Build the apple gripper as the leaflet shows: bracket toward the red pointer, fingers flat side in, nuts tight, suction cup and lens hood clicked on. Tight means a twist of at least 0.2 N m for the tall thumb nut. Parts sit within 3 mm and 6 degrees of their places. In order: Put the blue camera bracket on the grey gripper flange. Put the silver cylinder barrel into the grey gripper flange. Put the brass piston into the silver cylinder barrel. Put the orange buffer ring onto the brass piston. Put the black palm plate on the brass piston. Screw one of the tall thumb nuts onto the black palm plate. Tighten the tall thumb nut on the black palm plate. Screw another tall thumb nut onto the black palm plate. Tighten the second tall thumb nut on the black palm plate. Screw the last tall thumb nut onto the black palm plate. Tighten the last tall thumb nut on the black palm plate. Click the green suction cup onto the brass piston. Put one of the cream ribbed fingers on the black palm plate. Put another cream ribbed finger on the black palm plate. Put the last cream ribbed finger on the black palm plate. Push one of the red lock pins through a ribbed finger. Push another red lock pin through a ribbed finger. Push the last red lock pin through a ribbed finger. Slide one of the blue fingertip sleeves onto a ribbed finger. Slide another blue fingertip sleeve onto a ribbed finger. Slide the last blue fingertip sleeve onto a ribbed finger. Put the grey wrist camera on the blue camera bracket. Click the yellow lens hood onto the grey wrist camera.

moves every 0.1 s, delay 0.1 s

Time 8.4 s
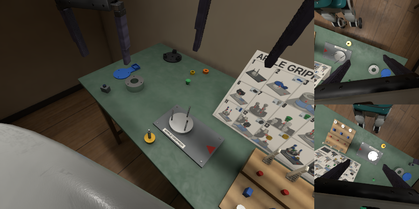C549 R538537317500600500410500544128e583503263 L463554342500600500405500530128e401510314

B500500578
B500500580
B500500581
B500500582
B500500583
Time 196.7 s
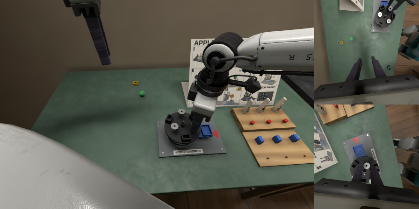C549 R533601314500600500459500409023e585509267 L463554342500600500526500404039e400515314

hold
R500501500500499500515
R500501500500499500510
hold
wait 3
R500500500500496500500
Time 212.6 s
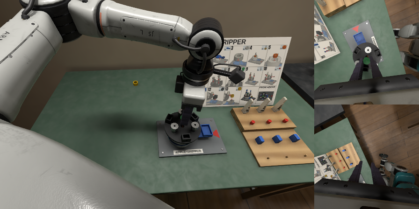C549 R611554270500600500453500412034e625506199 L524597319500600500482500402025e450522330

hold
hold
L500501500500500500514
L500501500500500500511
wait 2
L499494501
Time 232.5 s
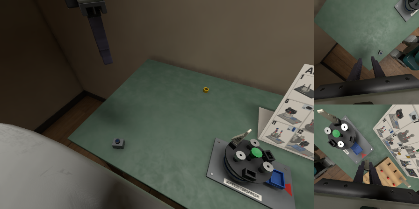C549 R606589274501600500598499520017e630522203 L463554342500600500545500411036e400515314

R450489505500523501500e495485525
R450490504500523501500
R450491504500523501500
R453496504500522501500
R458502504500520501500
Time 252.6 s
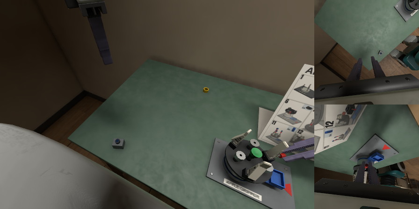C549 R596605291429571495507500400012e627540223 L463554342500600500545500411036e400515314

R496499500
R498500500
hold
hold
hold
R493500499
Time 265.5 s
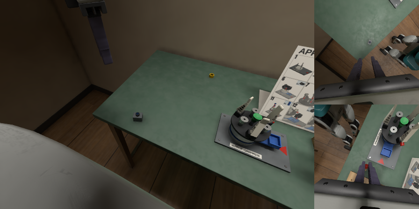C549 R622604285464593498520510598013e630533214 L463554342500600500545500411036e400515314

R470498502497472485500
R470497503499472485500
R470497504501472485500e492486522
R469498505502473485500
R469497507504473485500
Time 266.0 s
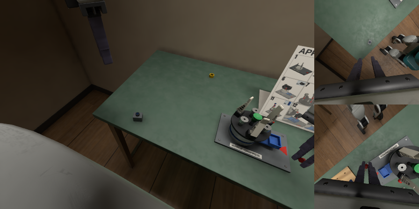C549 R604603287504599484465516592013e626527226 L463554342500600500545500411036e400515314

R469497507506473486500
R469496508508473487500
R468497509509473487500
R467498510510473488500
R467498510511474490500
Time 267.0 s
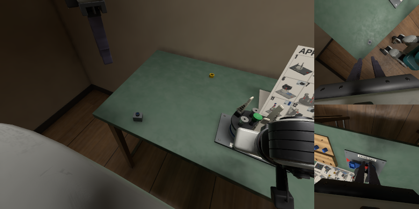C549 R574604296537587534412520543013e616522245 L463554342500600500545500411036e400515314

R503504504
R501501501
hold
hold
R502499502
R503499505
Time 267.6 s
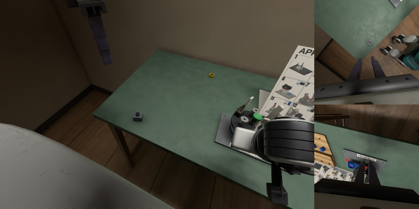C549 R575606297537587534412521543013e616524246 L463554342500600500545500411036e400515314

R503499506
R502500505
hold
R501500501
hold
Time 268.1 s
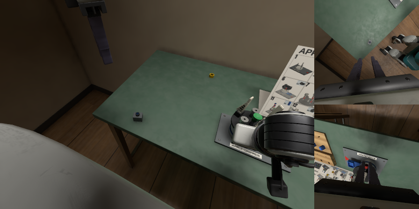C549 R576606300537587534412521543013e616523246 L463554342500600500545500411036e400515314

hold
R503500506
R506500512
R505500511
R503500508
R502500504
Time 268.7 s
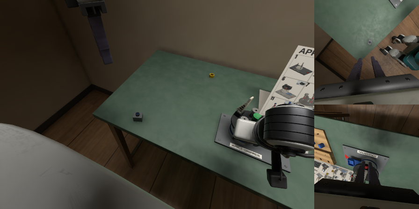C549 R578606303537587533412521543013e616523246 L463554342500600500545500411036e400515314

hold
hold
R501500502500500500524
hold
hold
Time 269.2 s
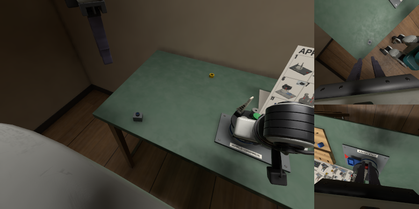C549 R579606304537587533412521543013e616524246 L463554342500600500545500411036e400515314

hold
R500498500e499495500
R495488495
R491475492
R493462494
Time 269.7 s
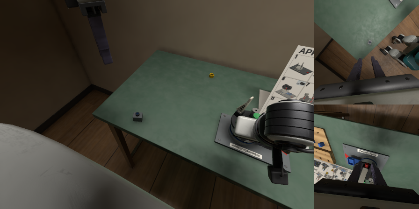C549 R578603304537587533412521543037e615521246 L463554342500600500545500411036e400515314

R499455496500502500500
R508457496497510501500
R516463494494519503500
R521475492492526506500
R525487490492531508500
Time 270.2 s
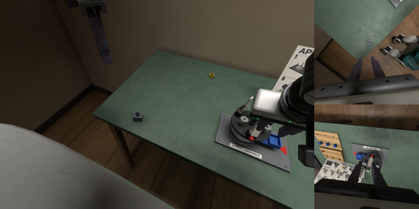C549 R580581301539589524419521555037e615511242 L463554342500600500545500411036e400515314

R526494490493534509500
R525498490494534510500e505504495
R523500491495534511500e507504492
R523501491497534511500
R523501493499533511500
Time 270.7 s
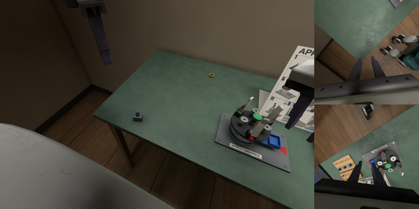C549 R593578295525596490463519591037e617512239 L463554342500600500545500411036e400515314

R522501494500533511500
R522500495501534511500
R522500496503534511500
R522500498505534511500
R523500499507534510500
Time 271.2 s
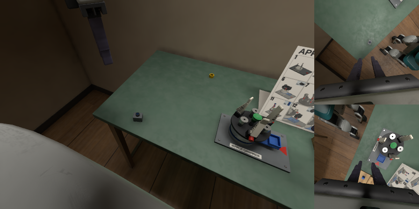C549 R606578292494599484522517596037e623518229 L463554342500600500545500411036e400515314

R523500499508534509500e511508466
R524500499509534508500e509505464
R525499500510534507500
R526499501510534506500
R528499501511534504500
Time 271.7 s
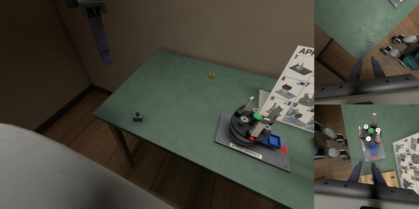C549 R617578292475596508571513569037e629522210 L463554342500600500545500411036e400515314

R529499501512534502500
R530498501512534501500
R531498500512535500500
R532498499512535498500
R533498498512535497500
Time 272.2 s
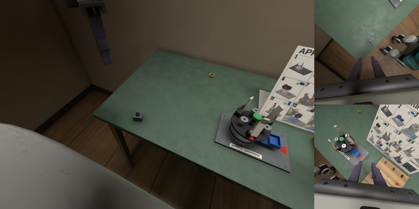C549 R635577293490588546599508506037e629529188 L463554342500600500545500411036e400515314

R534498498511535496500
R534498496510535494500
R534498495510535493500
R535498494509536492500
R535498492508536490500
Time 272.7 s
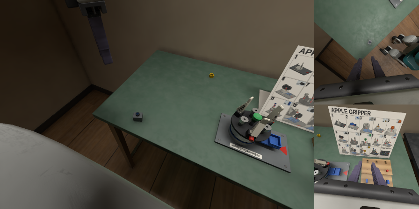C549 R654576291533576556583505444037e627533178 L463554342500600500545500411036e400515314

R534497491506536489500e506492526
R534497490505536489500e507489537
R534496489504536488500
R532500487502537488500
R531503486500537488500
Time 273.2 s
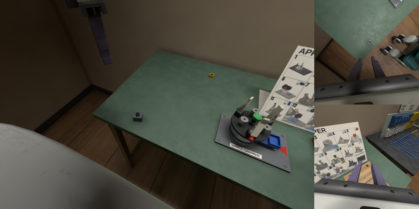C549 R673575286576559526530502405037e630529194 L463554342500600500545500411036e400515314

R530509486498537488500
R526517486497535488500
R520532487496529490500e485517561
R514545490497522493500e482521553
R507551494498513496500e483526538
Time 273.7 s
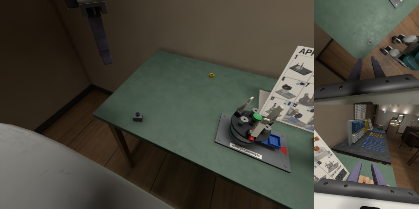C549 R688583279586541470467500406037e626534227 L463554342500600500545500411036e400515314

R502551498
R500543499
R500533499
R499518501
hold
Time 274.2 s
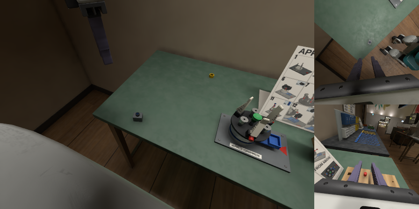C549 R690607277584537459456500410037e619547240 L463554342500600500545500411036e400515314

R500500500
hold
hold
hold
R499509500
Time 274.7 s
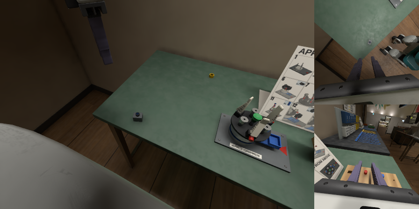C549 R690608277583537459456500410037e619548240 L463554342500600500545500411036e400515314

R498517499
R498519499
R499517500
R500510500
hold
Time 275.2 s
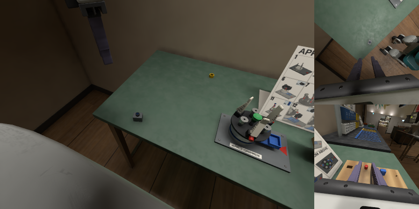C549 R689617277583537459456500410037e617552242 L463554342500600500545500411036e400515314

hold
R500500500500500500464
hold
hold
hold
hold
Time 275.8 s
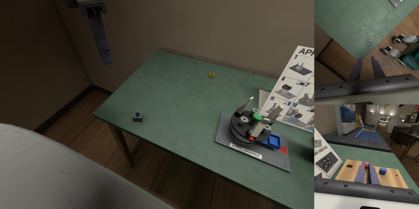C549 R689617277583537459456500410013e617553242 L463554342500600500545500411036e400515314

hold
R500498500
R500490500
R500481501500500501500
R497476502501497502500
R493475504502492504500
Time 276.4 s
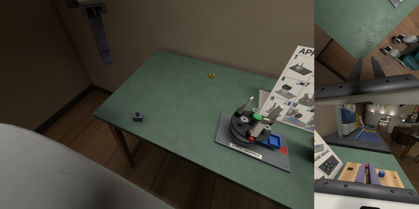C549 R689611278583538460457500410012e618550241 L463554342500600500545500411036e400515314

R487477508503485508500
R481479512503479512500
R476482513503475515500
R472485514502473516500
R470486515500472516500
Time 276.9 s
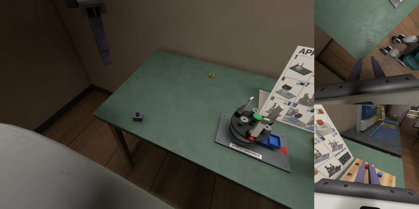C549 R679599283582557494493500400012e629536220 L463554342500600500545500411036e400515314

R470487515498472516500
R470488514497472516500
R469487513496471516500e499491470
R468487512494471515500
R468487511492472514500
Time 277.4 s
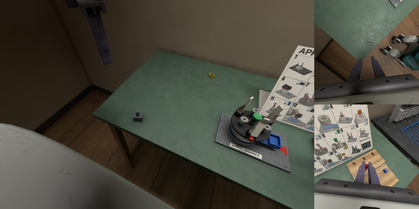C549 R662592290556578528545500411012e631530198 L463554342500600500545500411036e400515314

R468487509490472513500
R468486508489472512500
R468486508488472511500
R469486507487472509500
R470486505486472508500
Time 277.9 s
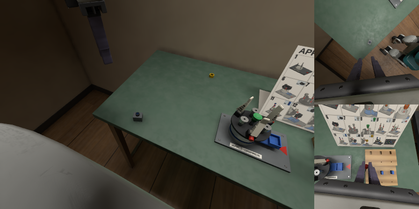C549 R644584295519593530585500447012e630526198 L463554342500600500545500411036e400515314

R470485504485472506500e496483532
R471485504485472504500
R473485504485473503500
R477488503487477502500
R483491502490483500500
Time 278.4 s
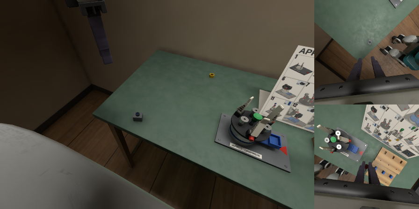C549 R628575297500600507600500496012e628518215 L463554342500600500545500411036e400515314

R491495500494491500500
R497498500498497500500
hold
R501500500
hold
hold
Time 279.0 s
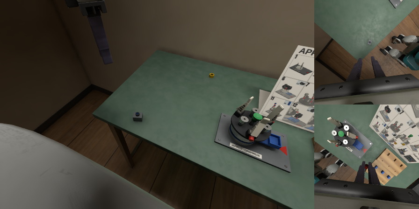C549 R625574297500600500600500509012e625516223 L463554342500600500545500411036e400515314

B501500502
B501500511
B500500524
R499500501 L499500500 B499500539
L498500500 B500500551
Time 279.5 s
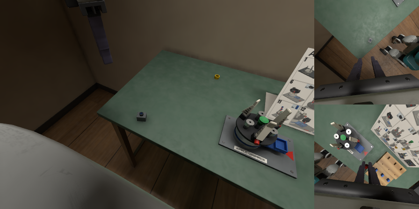C549 R625574297500600500600500508012e625516221 L463554342500600500545500411036e401515315

R498500501 L498500500 B500500560
B500500566
B500500570
R500499500 B500500571
B500500569
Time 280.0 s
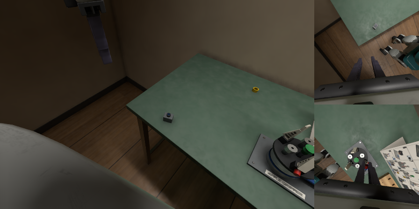C549 R624574298500600500600500508012e625516219 L463554342500600500545500411036e402515316

B500500563
B500500555
B500500544
B500500532
R501500499 L501500500 B500500517
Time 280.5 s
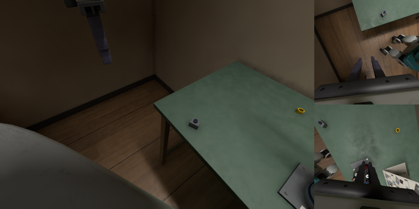C549 R625573298500600500600500508012e625516222 L463554342500600500545500411036e401515315

hold
R501501498 L502500500
hold
R500500500
hold
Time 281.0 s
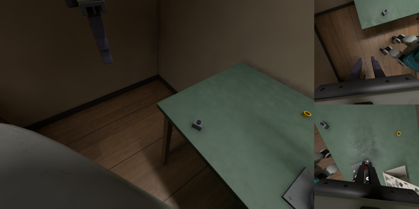C549 R625574297500600500600500508012e625516223 L463554342500600500545500411036e400515314

hold
hold
R500512497496500500500
R499524493491500499500
R499536490487501499500
R500542489485501499500
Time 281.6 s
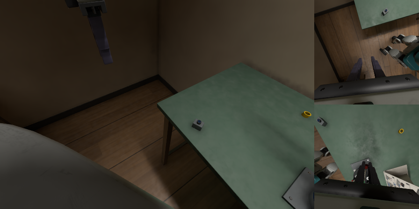C549 R625577296500600496600500508012e625518225 L463554342500600500545500411036e400515314

R500545488484501499500
R499543488485501499500
R499535491488500499500
R500524493492500499500
R500514491
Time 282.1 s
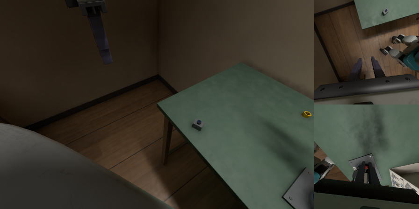C549 R624601290501594466600501506012e621527238 L463554342500600500545500411036e400515314

R500506489
R500501492500500500500
hold
hold
R501500498
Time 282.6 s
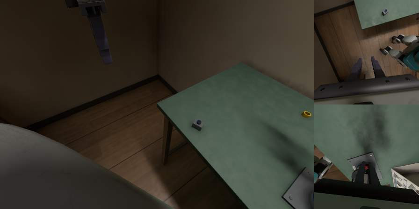C549 R624605286502593463600500506012e622528237 L463554342500600500545500411036e400515314

R501500495
R501500494
R501500495
hold
hold
